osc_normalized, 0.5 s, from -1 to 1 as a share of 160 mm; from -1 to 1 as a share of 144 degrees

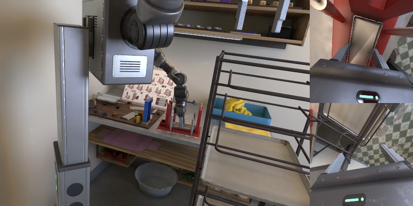R 300 -414 1450, 0 0 -100, 0 -100 0, 110. L 570 203 859, 11 -17 -98, -66 -75 6, 70. Base. Camera -226 -862 1423, 46 83 -32, 89 -45 10

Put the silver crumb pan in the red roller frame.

[0.000, 0.000, 0.000, 0.000, 0.000, 0.000, -1.00, -0.003, 0.038, -0.027, 0.015, -0.002, 0.000, -0.09, 0.000, 0.000, 0.000]
